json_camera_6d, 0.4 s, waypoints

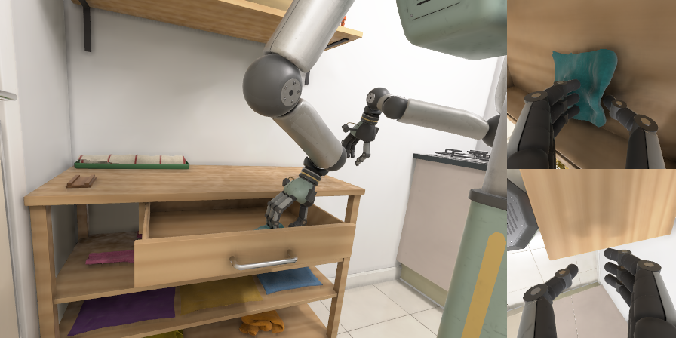R 389 -44 985, -18 85 49, -29 -52 80, 40, tips 0 -30 145, 23 28 146, 0 28 146, -23 28 146. L 78 162 705, -50 87 0, 79 46 40, 36, tips 0 28 145, 23 -25 147, 0 -26 147, -23 -25 147. Base. Camera 1014, 8 -98 -19
{"right": {"position": [0.389, -0.044, 0.985], "rotation": [-0.938, -0.003, -0.346, -0.294, -0.519, 0.803], "gripper": 0.040, "thumb": [0.000, -0.030, 0.145], "index": [0.023, 0.028, 0.146], "middle": [0.000, 0.028, 0.146], "ring": [-0.023, 0.028, 0.146]}, "left": {"position": [0.078, 0.162, 0.705], "rotation": [-0.351, -0.197, 0.916, 0.793, 0.458, 0.402], "gripper": 0.036, "thumb": [0.000, 0.028, 0.145], "index": [0.023, -0.025, 0.147], "middle": [0.000, -0.026, 0.147], "ring": [-0.023, -0.025, 0.147]}, "base": [0.000, 0.000, 0.000]}

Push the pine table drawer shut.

{"right": {"position": [0.389, -0.044, 0.984], "rotation": [-0.938, -0.003, -0.346, -0.294, -0.519, 0.802], "gripper": 0.041, "thumb": [0.000, -0.030, 0.145], "index": [0.023, 0.028, 0.146], "middle": [0.000, 0.029, 0.147], "ring": [-0.023, 0.028, 0.146]}, "left": {"position": [0.096, 0.154, 0.713], "rotation": [-0.349, -0.196, 0.917, 0.901, 0.198, 0.385], "gripper": 0.037, "thumb": [0.000, 0.028, 0.145], "index": [0.023, -0.026, 0.147], "middle": [0.000, -0.026, 0.147], "ring": [-0.023, -0.026, 0.146]}, "base": [0.000, 0.000, 0.000]}
